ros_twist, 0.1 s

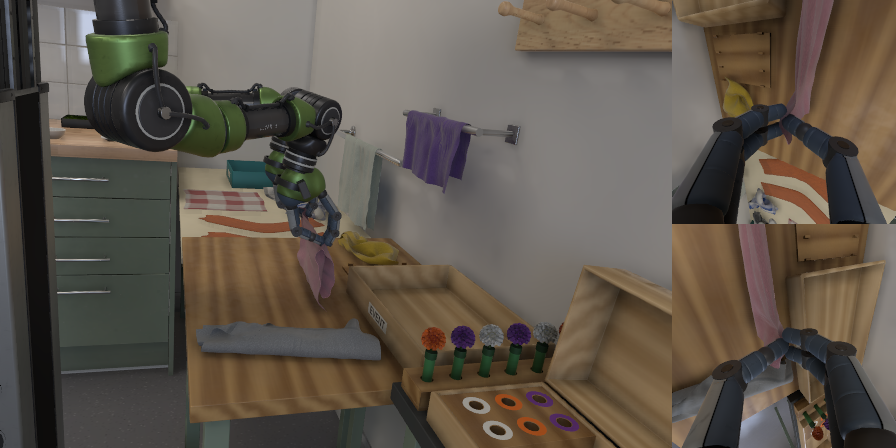R 430 22 141, 45 0 -89, 89 0 45, 0, tips 0 -4 142, 12 7 145, -12 7 145. L 430 220 141, 45 0 -89, -89 0 -45, 0, tips 0 6 143, 12 -6 145, -12 -6 144. Camera 199 -919 455, 25 93 -28, 97 -23 10

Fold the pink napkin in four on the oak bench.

right_twist: {linear: {x: -0.019, y: 0.001, z: -0.033}, angular: {x: 0.00, y: 0.13, z: 0.00}}
right_gripper: {position: 0.000}
right_thumb: {thumb_x: 0.000, thumb_y: 0.000, thumb_z: 0.000}
right_index: {index_x: 0.000, index_y: 0.000, index_z: 0.000}
right_middle: {middle_x: 0.000, middle_y: 0.000, middle_z: 0.000}
left_twist: {linear: {x: -0.019, y: 0.003, z: -0.033}, angular: {x: 0.01, y: 0.11, z: 0.00}}
left_gripper: {position: 0.000}
left_thumb: {thumb_x: 0.000, thumb_y: 0.000, thumb_z: 0.000}
left_index: {index_x: 0.000, index_y: 0.000, index_z: 0.000}
left_middle: {middle_x: 0.000, middle_y: 0.000, middle_z: 0.000}
